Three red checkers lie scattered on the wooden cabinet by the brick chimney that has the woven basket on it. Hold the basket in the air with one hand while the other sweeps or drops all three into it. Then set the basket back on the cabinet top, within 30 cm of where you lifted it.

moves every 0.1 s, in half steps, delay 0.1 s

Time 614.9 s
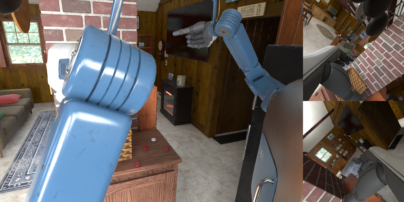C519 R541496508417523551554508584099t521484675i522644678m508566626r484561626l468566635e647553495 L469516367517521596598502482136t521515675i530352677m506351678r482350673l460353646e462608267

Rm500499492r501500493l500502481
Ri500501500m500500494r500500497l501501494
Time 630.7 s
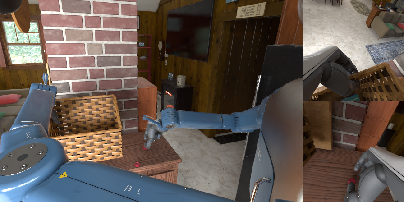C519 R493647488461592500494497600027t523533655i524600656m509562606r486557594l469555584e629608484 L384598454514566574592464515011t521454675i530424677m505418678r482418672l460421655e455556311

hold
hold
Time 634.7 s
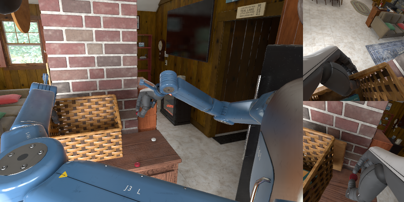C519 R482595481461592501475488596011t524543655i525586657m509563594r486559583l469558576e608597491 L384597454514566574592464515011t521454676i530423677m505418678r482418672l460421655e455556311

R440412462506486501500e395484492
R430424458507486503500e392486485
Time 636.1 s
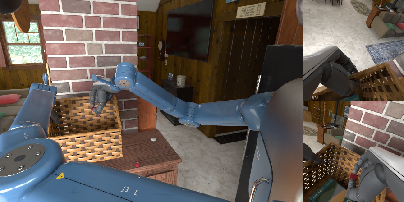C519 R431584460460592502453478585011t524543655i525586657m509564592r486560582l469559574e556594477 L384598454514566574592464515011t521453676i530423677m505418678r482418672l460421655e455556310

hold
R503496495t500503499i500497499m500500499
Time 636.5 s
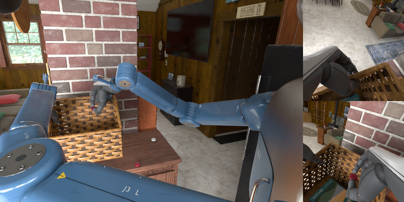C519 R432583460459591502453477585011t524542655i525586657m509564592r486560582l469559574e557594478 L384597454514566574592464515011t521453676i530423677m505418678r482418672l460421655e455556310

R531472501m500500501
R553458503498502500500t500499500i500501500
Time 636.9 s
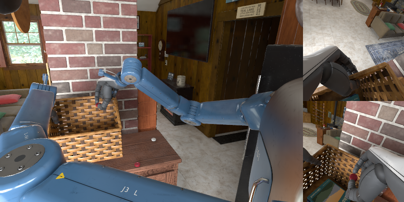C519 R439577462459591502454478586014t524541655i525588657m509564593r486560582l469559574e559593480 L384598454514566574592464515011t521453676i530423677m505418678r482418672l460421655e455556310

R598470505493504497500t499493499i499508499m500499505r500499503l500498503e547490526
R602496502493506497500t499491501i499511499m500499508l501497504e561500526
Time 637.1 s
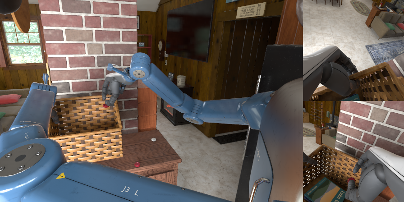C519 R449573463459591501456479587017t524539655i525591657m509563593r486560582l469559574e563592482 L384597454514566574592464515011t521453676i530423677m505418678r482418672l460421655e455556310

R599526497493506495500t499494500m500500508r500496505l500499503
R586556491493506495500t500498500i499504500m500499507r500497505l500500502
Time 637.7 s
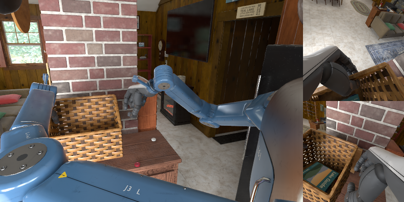C519 R473590461460592497462486591027t523533654i523600656m509561604r486555590l469557580e586599487 L384597454514566574592464515011t521453676i530423677m505419678r482418672l460421654e455556310

R533600478493506495500r500501502l501500502
R528600477493506495500r500501502l500500502
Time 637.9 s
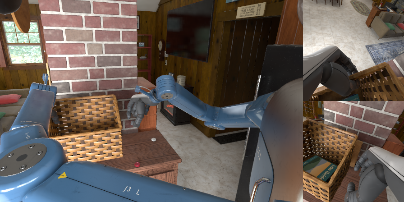C519 R476601459461592496463489592027t523533654i523600656m509562605r486556592l470556581e594603487 L384597454514566574592464515011t521453676i530423677m505419678r482418672l460421654e455556311

R524600475493506497500l500500502e542536484
R520600478495506497500r500501501l500499502
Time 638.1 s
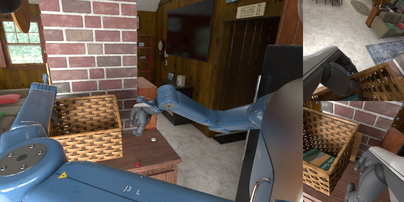C519 R479609457462592495465491593027t523533654i523600656m509562605r486556593l470556582e599608485 L384597454514566574592464515011t521453676i530423677m505419678r482418672l460421654e455556311

R518600476496506499500
R514600477496506499500l501499501
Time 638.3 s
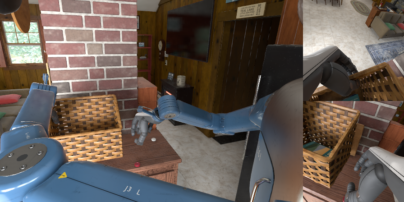C519 R481623455463593493467494594027t523533654i523600656m509562605r486557594l469556584e604611484 L384597454514566574592464515011t521453676i530423677m505419678r482418672l460421654e455556311

R512598478496504499500e526534477
R510586478496504499500e521526482
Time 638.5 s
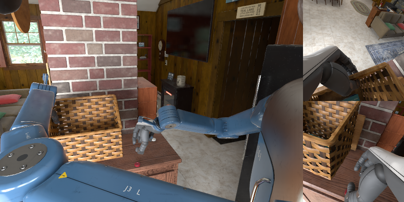C519 R482634452463592492469496595027t523533654i523600656m509562605r486557594l470555585e608615481 L384597454514566574592464515011t521453676i530423677m505419678r482418672l460421654e455556311

R511572480
R507552484
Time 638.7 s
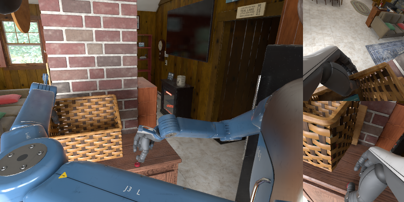C519 R483643450463592491470497595027t523533654i523600656m509562605r486557594l470555585e611618479 L384597454514566574592464515011t521453676i530423677m505419678r482418672l460421654e455556311

R506538489
R505518493
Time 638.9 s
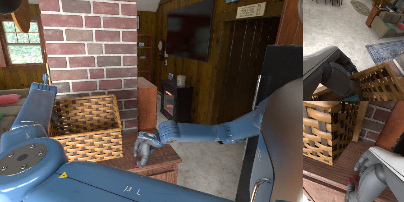C519 R484649449463592491471497596027t523533654i523600656m509562605r486557594l470555585e613620477 L384597454514566574592464515011t521453676i530423677m505419678r482418672l460421654e455556311

hold
R501496496
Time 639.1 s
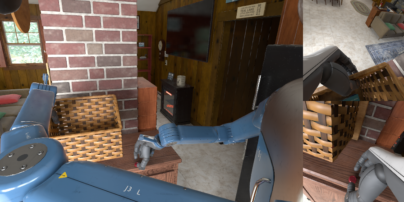C519 R484650449463592491471497596027t523533654i523600656m509562605r486557594l470555585e614621477 L384597454514566574592464515011t521453676i530423677m505419678r482418672l460421654e455556311

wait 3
R502502498
R501512496
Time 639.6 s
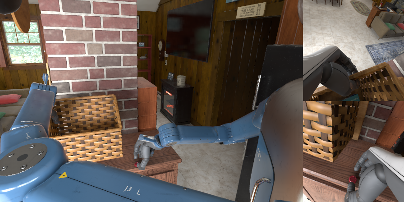C519 R484651449463593491471497596027t523533654i523600656m509562605r486557594l470555585e614621477 L384597454514566574592464515011t521453676i530423677m505419678r482418672l460421654e455556311

R501520496
R503518495 Lt505475492r501509496l500504499
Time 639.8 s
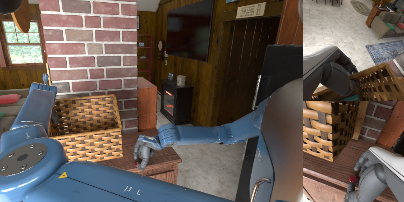C519 R484652449463593491471497596027t523533654i523600656m509562605r486557594l470555585e614622476 L384597454514566574592464515011t521453676i530423677m505419678r482418672l460421654e455556311

R504512497
hold
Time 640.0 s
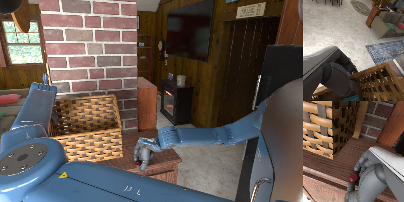C519 R484654449463593491471497596027t523533654i523600656m509562605r486557594l470555585e615622476 L384597454514566574592464515011t521453676i530423677m505419678r482418672l460422654e455556311

R502502498
Rt499499502
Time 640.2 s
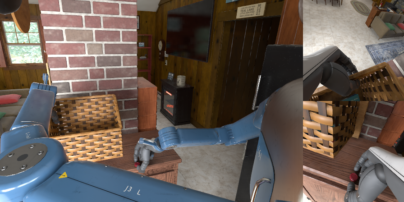C519 R484654449463592491471497596026t524533654i523600656m509562605r486557594l470555585e615622476 L384597454514566574592464515011t521453675i529423677m505419678r482418672l460422654e455556311

hold
R502498498t500504501i501496500
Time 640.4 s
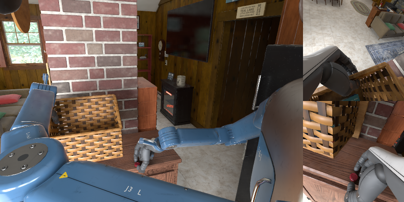C519 R484654449463592491471497596026t524533654i523600656m509562605r486557594l470555585e615622476 L384597454514566574592464515011t521453675i529423677m505419678r482418672l460422654e455556311

R502496498t500506501i501495500
Ri500495500
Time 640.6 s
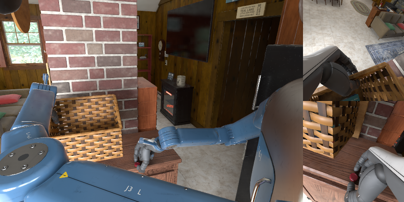C519 R484654449463593491471498596023t524535654i524598656m509562605r486557594l470555585e615622476 L384597454514566574592464515011t521453675i529423677m505419678r482418672l460422654e455556311

Ri500495500
Rt500502500i501495500
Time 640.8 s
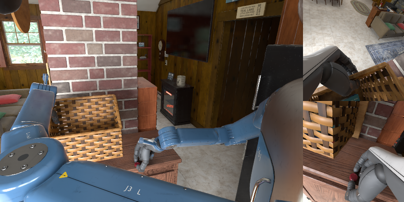C519 R484654449463593491471497596018t524539655i524595656m509562605r486557594l470555585e615622476 L384598454514566574592464515011t521453675i529423677m505419678r482418672l460422654e455556311

Rt500502500i501495500
Rt500502500i500495500
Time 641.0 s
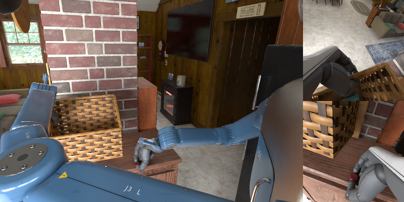C519 R484654449463593491471497596015t524540655i525591657m509562605r486557594l470555585e615622476 L384597454514566574592464515011t521453675i529423677m505419678r482418672l460422654e455556311

Rt500503500i500495500
Rt500503500i501495500
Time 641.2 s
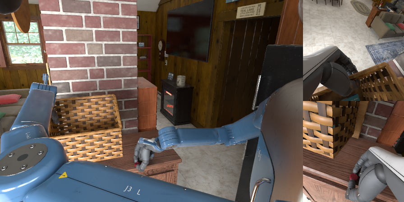C519 R484654449463593491471497596013t524541655i525589657m509562605r486557594l470555585e615622476 L384597454514566574592464515011t521453675i529423677m505419678r482418672l460422654e455556311

Rt500499500i500499500
R500494500t500501499i500498499m500500499r500500498l500501498
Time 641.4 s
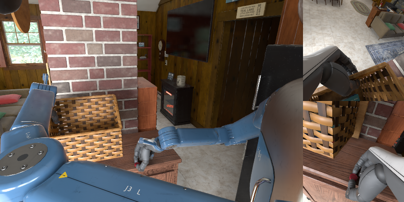C519 R484654449463592491471497596011t525542655i525587657m509562605r486557594l470555585e615622476 L384597454514566574592464515011t521453675i529423677m505419678r482418672l460422654e455556311

R497490507t500503499i500497498m500500495r500500496l501500496
R495482517t501505498i501495498r500500496l501501496
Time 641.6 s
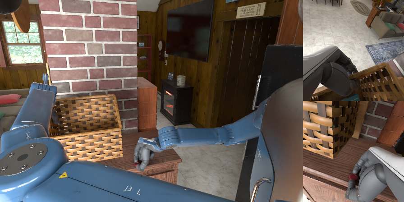C519 R484654449463593491471497596012t524541655i525587657m509562604r486557593l470556583e615622476 L384597454514566574592464515011t521453675i529423677m505419678r482418672l460422654e455556311

R492474526m500500495r500500496l501501496
R491458528t500505499m500500496r500500496l500501496
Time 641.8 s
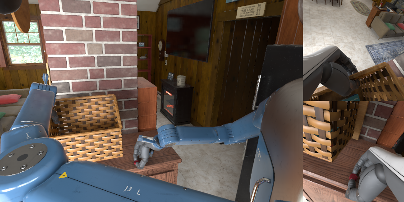C519 R483652452463592491471497596011t525542654i525586656m509562600r486557590l470556581e615621476 L384597454514566574592464515011t521453675i529423677m505419678r482418672l460422654e455556311

R492438526502498500500m500500496r500500496
R493418519m500500496r499501496l500501497e473470521
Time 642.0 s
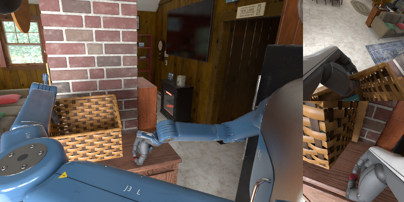C519 R482648455463593491471497596010t524542655i525586656m509562597r486557587l470557578e614620478 L384597454514566574592464515011t521453675i529423677m505419678r482418672l460422654e455556311

R494406511504496501500m500500496r499501496l500501497e467468522
R493396507506496501500e461470521
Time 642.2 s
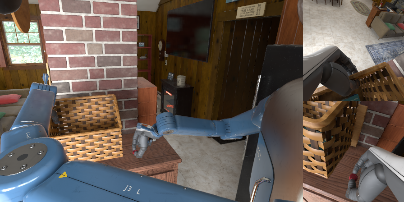C519 R481639457463593492470496595010t524543655i525586657m509562595r486557585l470558576e612616480 L384597454514566574592464515011t521453675i529423677m505419678r482418672l460422654e455556311

R491392506506494501500m500502498r500502498l500501498e456470518
R489390506506494501500e452468517
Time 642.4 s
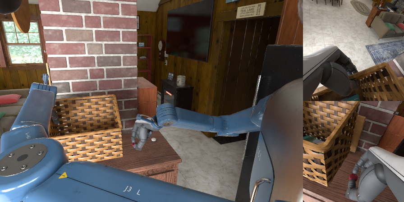C519 R480628459463593493468494595010t524543655i525586657m509562593r486558583l469558575e609613483 L384598454514566574592464515011t521453675i529423677m505419678r482418672l460422655e455556311

R487390504506494501500e448468515
R482392503506494501500
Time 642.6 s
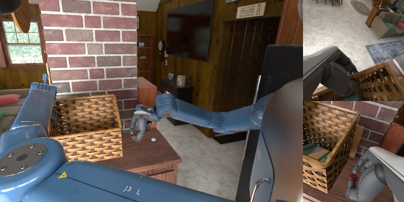C519 R478617460463593495466492594011t524543655i525586657m509563592r486559582l469559574e604609484 L384597454514566574592464515011t521453675i529423677m505419678r482418672l460422654e455556311

R478392504506494501500
R474394503506494501500
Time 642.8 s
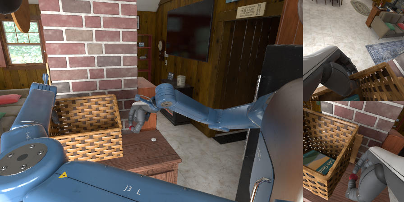C519 R477608460462593496464490593011t524543655i525586657m509564592r486559582l469559574e599606486 L384597454514566574592464515011t521453675i529423677m505419678r482418672l460422655e455556311

R470396501507494503500e432464506 Li499511495m502517490l501504499
R462400503507494503500e429460502
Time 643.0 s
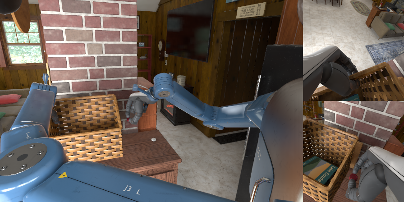C519 R473595461462593497462487591011t524543655i525586657m509564592r486559582l469559574e591602487 L384597454514566574592464515011t521453675i529423677m505419678r482418672l460422655e455556311

R450404503507494503500e424462497
R437418501507494503500e419466490 Lm500516492
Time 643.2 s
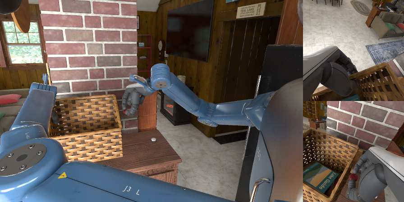C519 R468585462462592499460485590011t524543655i525586657m509564592r486559582l469559574e584598487 L384597454514566574592464515011t521453675i529423677m507419677r482418672l461422655e455556311

R420436498507494503500e418472484
R410462496507494503500
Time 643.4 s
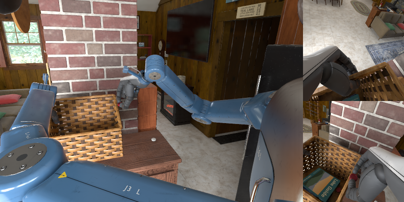C519 R461577463462592500458483589011t524543655i525586657m509564592r486559582l469559574e575594486 L384597454514566574592464515011t521453675i529423677m506419677r482418672l460422655e455556311

R403492491507494503500
R406520486507496505500
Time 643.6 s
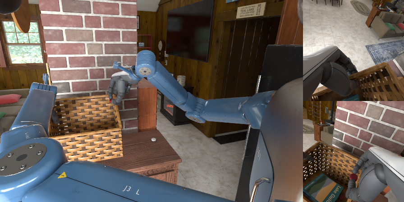C519 R451573463462593500456481588011t524543655i525586657m509564592r486559582l469559574e567591484 L384597454514566574592464515011t520453676i529423677m506419677r482418672l460422655e455556311

R416538484505496505500
R435542487505498505500
